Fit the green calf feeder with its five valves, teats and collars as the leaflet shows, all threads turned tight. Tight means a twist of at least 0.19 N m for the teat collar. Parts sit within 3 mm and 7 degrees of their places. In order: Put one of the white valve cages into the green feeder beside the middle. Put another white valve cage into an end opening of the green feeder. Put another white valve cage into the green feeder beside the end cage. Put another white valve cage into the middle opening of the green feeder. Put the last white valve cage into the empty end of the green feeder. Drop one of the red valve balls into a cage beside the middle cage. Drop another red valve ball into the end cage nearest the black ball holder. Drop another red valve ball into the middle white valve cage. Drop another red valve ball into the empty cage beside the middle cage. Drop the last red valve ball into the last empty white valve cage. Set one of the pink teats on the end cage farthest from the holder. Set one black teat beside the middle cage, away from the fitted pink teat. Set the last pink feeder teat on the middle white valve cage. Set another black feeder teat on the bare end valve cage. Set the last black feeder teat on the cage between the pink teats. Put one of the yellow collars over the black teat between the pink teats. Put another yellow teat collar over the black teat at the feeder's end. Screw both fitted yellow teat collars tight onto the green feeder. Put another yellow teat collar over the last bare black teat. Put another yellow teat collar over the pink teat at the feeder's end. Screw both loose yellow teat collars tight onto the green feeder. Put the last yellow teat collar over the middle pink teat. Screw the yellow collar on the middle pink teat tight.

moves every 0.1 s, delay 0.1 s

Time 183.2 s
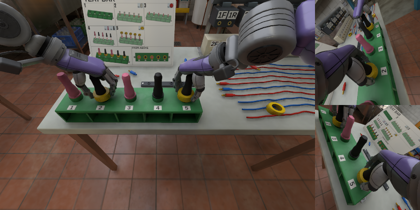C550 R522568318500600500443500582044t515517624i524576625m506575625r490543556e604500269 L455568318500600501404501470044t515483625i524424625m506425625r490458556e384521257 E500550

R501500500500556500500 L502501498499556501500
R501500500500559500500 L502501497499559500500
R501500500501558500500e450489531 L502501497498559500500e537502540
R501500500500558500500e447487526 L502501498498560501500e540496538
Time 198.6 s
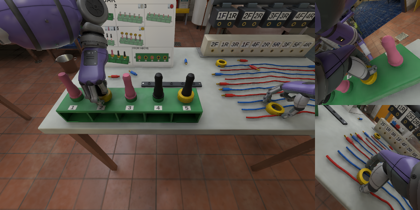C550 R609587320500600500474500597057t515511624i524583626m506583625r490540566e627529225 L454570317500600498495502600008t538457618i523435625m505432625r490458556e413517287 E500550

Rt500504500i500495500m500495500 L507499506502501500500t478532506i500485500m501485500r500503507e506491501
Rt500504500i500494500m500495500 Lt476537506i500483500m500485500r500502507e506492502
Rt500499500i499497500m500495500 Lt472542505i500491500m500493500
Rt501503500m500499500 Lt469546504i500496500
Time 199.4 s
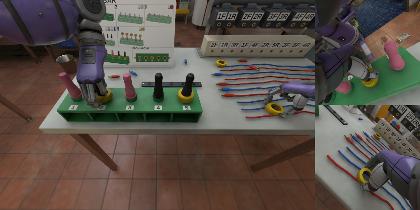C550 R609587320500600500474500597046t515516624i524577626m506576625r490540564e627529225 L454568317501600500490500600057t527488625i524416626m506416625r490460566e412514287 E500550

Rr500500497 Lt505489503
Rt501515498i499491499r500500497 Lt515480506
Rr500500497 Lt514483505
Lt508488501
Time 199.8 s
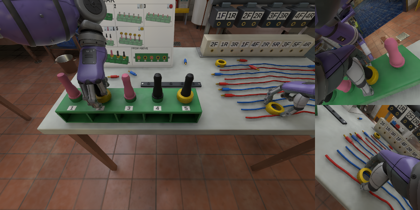C550 R609588320500600500474500597045t515516624i524576625m506576625r490540560e627529224 L454569316499600499494501600070t507501623i524417626m506416625r490460566e412514286 E500550

Rr500501497
hold
Lt502499500i500496500m500497500
Rr500501499 L500500500t502506501i500491500m500491500
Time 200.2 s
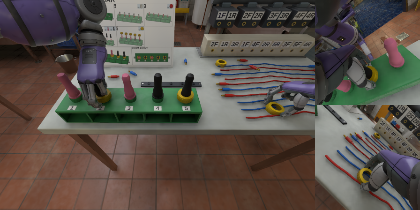C550 R609588320500600500474500597045t515516624i524576626m506576625r490541557e627529224 L454569316499600499494501600061t514493624i524417626m506416625r490460566e412514286 E500550

L501500502501500500500t502506501m500492500
L502500503t501505500
L503500503
L502500503t499500500
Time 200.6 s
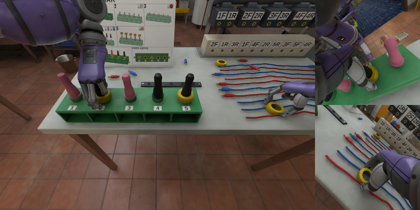C550 R609588320500600500474500597045t515516624i524576626m506576625r490542556e627529224 L454569317499600500494500600076t516499625i524408626m506408625r490460566e412514287 E500550

L502499503
hold
L501500501
hold
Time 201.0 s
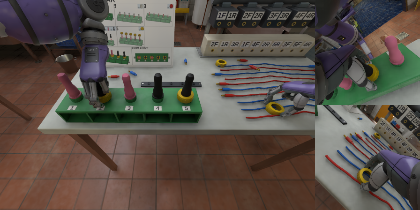C550 R609588320500600500474500597045t515516624i524576626m506576625r490542556e627529224 L455569318499600500494500600076t515499625i524408626m506408625r490460566e413514287 E500550

hold
R500493500 L500494500
R500484500 L500487500
R500473500 L500478500
R500465500 L500472500e502487498
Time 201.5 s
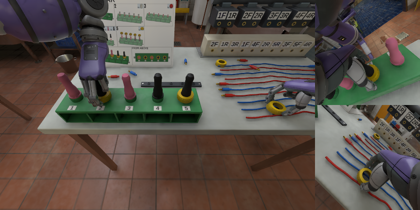C550 R608585319500600499474500597045t515516624i524576626m506576625r490542556e627529224 L455566318499600500494500600076t515499625i524408626m506408625r490460566e413513287 E500550

R500461500 L500465500e504480497
R500462500 L500462500e506473495
R500467500 L500462500e509467493
R500473500 L500465500e511464491
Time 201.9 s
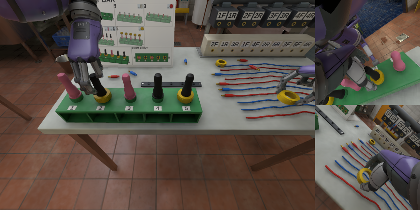C550 R608570319500600500474500597045t515516624i524576626m506576625r490542556e627528224 L455553318500600500494500600076t515499625i524408626m506408625r490460566e415506286 E500550

R500483500 L500475500e510473493
R500489501 L500485500e508481495
L500494500e504491497
Le501496498
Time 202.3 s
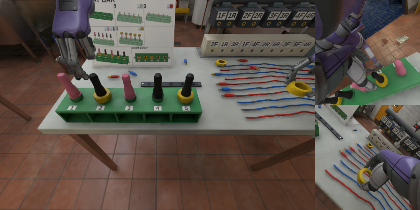C550 R608562320500600500474500597045t515516624i524576626m506576625r490542556e627527225 L455542318500600500494500600076t515499625i524408626m506408625r490460566e419494283 E500550

hold
L500500500
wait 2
R499500499
R499499498
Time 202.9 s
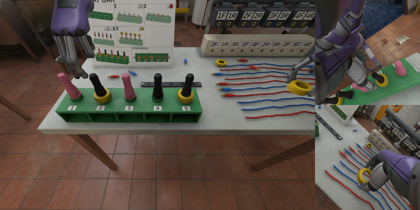C550 R609561320500600500474500597045t515516624i524576626m506576625r490542556e627527225 L455542318499600500494500600076t515499625i524408626m506408625r490460566e419493283 E500550

hold
hold
R499500500
hold
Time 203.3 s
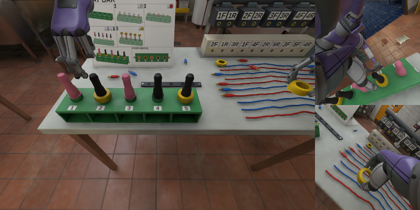C550 R608561319500600500474500597045t515516624i524576626m506576625r490542556e627527225 L455542318499600500494500600076t515499625i524408626m506408625r490460566e419493283 E500550

B502500498
B511497490
B524493478
B539489464
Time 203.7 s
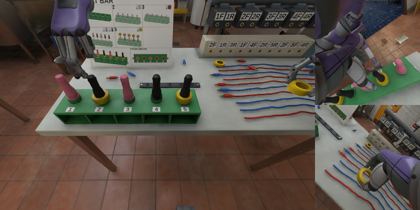C550 R608561319500600500474500597045t515516624i524576626m506576625r490542556e627527225 L455541318500600500494500600076t515499625i524408626m506408625r490460566e419493282 E500550

B550486454
B558483446
B560482444
B557482446
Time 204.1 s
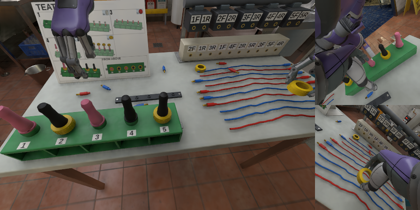C550 R608561319500600500474500597045t515516624i524576626m506576625r490542556e626527224 L455542318500600500494500600076t515499625i524408626m506408625r490460566e417493278 E500550

B552484451
B542488461
B529492473
B513496487
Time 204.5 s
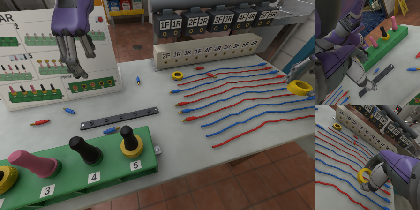C550 R608561319500600499474500597045t515516624i524576626m506576625r490542556e626527224 L455542318499600499494501600076t515499625i524408626m506408625r490460566e418493280 E500550

hold
hold
hold
hold
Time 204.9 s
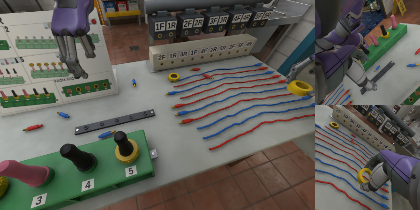C550 R608561319500600500474500597045t515516624i524576626m506576625r490542556e627527225 L455541318499600500494500600076t515499625i524408626m506408625r490460566e419493283 E500550

hold
hold
hold
hold
L510504507500491500500t500498500i500503500m500504500
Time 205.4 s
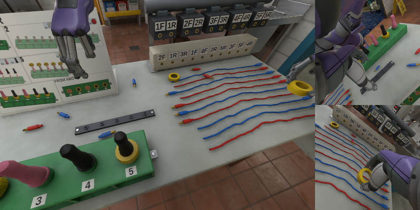C550 R608561319500600500474500597045t515516624i524576626m506576625r490542556e627527225 L455542318499600500494500600076t515499625i524408626m506408625r490460566e419493283 E500550

L520508515500481500500t500492500i500504500m500505500
L531513523500472500500m500505500e514517514
L536516527501466499500t500498500i500504500m500505500e512523516
L539517529501463499500t500498500i500504500e513521514
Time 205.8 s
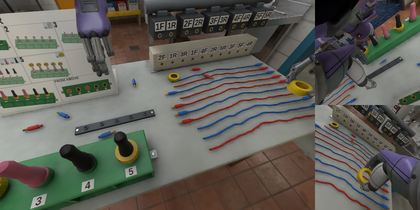C550 R608561319500600500474500597045t515516624i524576626m506576625r490542556e627527225 L464545325499600499465500594065t515492625i524412626m506413625r490460566e423497286 E500550

L540516529501462500500i500504500e512521512
L542516530501461500500t500497500i500500499m500502500e510525512
L541517530501462499500t500501500i500501500m500501500e507524509
L540517530501461499500t500500499i500501500m500501500
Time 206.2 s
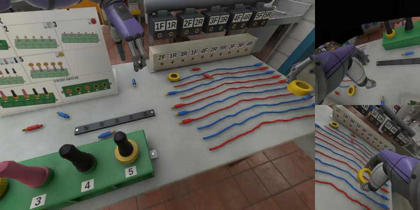C550 R608561319500600500474500597045t515516624i524576626m506576625r490542556e627527225 L480552337499600499422500563060t515491625i523415625m506416625r490460566e428506292 E500550

L541517530501461500500t500494499i500504500m500504499r500499499
L540516530501462500500t500501500i500501500m500500499r500499500
L541518531501461500500t500501500i500499500m500498500r500500501
L539519530501462499500e516498502
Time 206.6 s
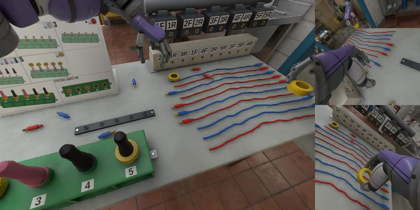C550 R608561319500600500474500597045t515516624i524576626m506576625r490542556e627527225 L497559349499600499401500513057t515489624i523418625m506418625r490459565e434511295 E500550

L540520529502462499500
L538523528502461500500
L535526526501463500500
L526525520501469500500
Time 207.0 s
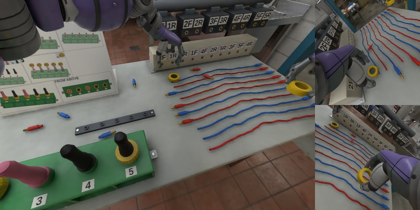C550 R608562319500600500474500597045t515516624i524576626m506576625r490542556e627527225 L512568361500600499408499460059t515490624i523416625m506416625r490460566e443511296 E500550

L516522512502478500500e516502501
L507514505502488500500e506503501
hold
hold
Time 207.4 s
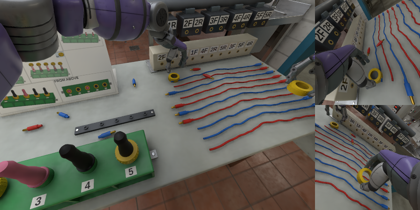C550 R608561319500600500474500597045t515516624i524576626m506576625r490542556e627527225 L519575365500600500422500437059t515490624i523416625m506416625r490460566e451511297 E500550

hold
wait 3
L499500499
hold
hold
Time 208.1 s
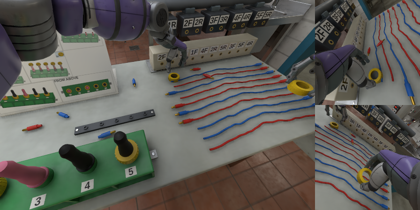C550 R608561319500600500474500597045t515516624i524576626m506576625r490542556e627527225 L518575365500600500422500437059t515490624i523416625m506416625r490460566e451511297 E500550

hold
L501510501500499500500
L501520502
L501526501
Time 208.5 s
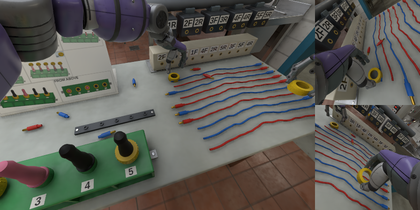C550 R608561319500600500474500597045t515516624i524576626m506576625r490542556e627527225 L518577365500600500423500437059t515490624i523416625m506416625r490460566e451512297 E500550

L501523501
L500518500
L500513500
L500508500
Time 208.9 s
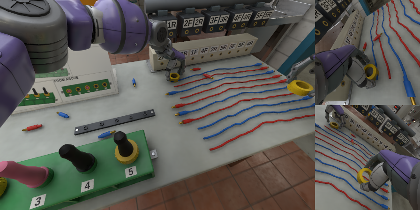C550 R608561319500600500474500597045t515516624i524576626m506576625r490542556e627527225 L519586366500600500423500437059t515490624i523416625m506416625r490460566e452517298 E500550

hold
hold
hold
R488495500500495500500 Lt500494500i500505500m500505500
R474489499500489500500
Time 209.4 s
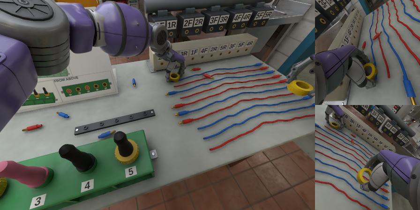C550 R608561319500600500474500597045t515516624i524576626m506576625r490542556e627527225 L519587366500600500423500436059t515490624i523416625m506416625r490460566e452519298 E500550

R460483499500483500500 Lt500495500i500505500m500505500
R453480499500479500500 Lt500496500i500505500m500505500
R449479500500477500500 Lt500496500i500505500m500505500
R449479499500477500500 Lt500501500i501500500m500500501
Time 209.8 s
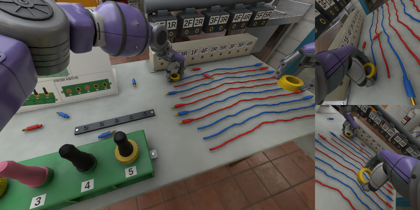C550 R594555319500600500454500589045t515516624i524576626m506576625r490542556e626525230 L519587366500600500423500436048t515485624i523422625m506422625r490460566e452519298 E500550

R447478499500477500500 Lt500494500i500501500m500501500r500500499
R449478499500478501500e492486529 Lt501488498i499504499m500504498r500500497
R448479499500478501500e490483531 Lt501485498i499507499m500506498e498503500
R448478499500477501500 L499498500m500507498r500500497
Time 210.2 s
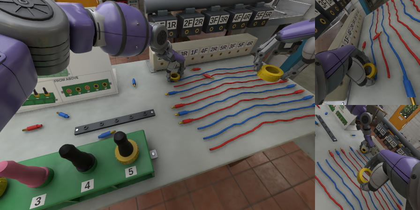C550 R573546318500600500428500570045t515516624i524576626m506576625r490542556e624521241 L519587366500600500423500436046t515484624i524423625m506422625r490460565e452519298 E500550

R448479499500477500500 L495488497499499501500t501486498i499509499m500508499r500500497
R448478500500478500500 L490475493r500500497
R447479499500477500500e476481539 L479466484500498500500r500500497
R447480499500477501500 L468465476e454467488
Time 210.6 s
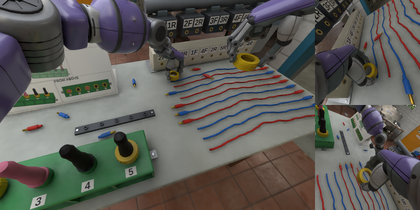C550 R551537318501600500410500543045t515516624i524576626m506576625r490542556e617514256 L517583364499600500423499436045t515483624i524424625m506423625r490460561e449516298 E500550

R446484498500478501500 L461464472500498500500r500499497
R449489499500479500500 L461467471
R461499499500482500500 L460469469499498500500
R473507500500487500500 L459470469i500507499r500499499e450487474
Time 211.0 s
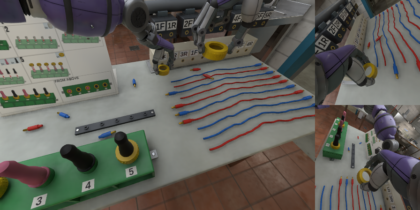C550 R530531317500600500401500513045t515516624i524576626m506576625r490542556e605508271 L503569354500600500425500434045t515483624i524424625m506423625r490459558e430502291 E500550

R487508500500493501500 L459469468499499500500e448499473
R496503500 L460470469500499500500e451507473
L460470469500498500500r500499499e455508471
L459469469499498501500e458514471
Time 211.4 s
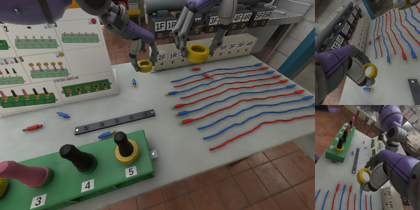C550 R522533317500600500400500500045t515516624i524576626m506576625r490542556e601508276 L486556341500600500426501432045t515483624i524424625m506423626r490458557e409499280 E500550

L458469470499498501500e462515470
L458470470e465515468
L459471470499499500500e470516469
Rt502516497m500494499r500501500 L460471470499498500500e474516470
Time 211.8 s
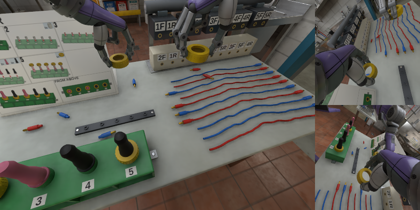C550 R522533317500600500400500500045t515516624i524576626m506576625r490542556e601509276 L470544328500600501428501430045t515483624i524424625m506423626r490457556e393505267 E500550

L466476475e481511475
L476482482e488507483
L487490490e494506492
R500501500
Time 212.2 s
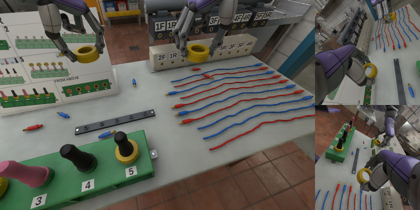C550 R522533317500600500400500500045t515517624i524576626m506576625r490543556e601509276 L456534318500600501429501429045t515483624i524424625m506423626r490457556e385510256 E500550

L499500500
hold
L500500500
B495504505
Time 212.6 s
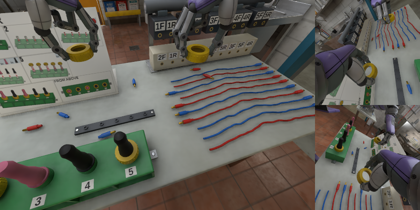C550 R522533317500600500400500500045t515517624i524576626m506576625r490543556e601509276 L455533317500600500429500429045t515483624i524424625m506423626r490457556e384511255 E500550

B486510512
B476517521
B468523529
B460528537
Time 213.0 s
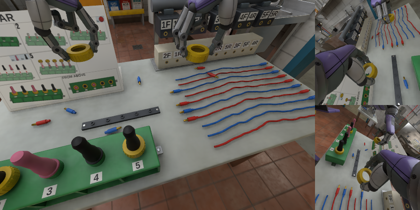C550 R522533317499600500400499500045t515517624i524576626m506576625r490543556e600508276 L455533316500600500429500429045t515483624i524424625m506423626r490457556e384510255 E500550

B454531541
B451533544
B451534545
B452533544
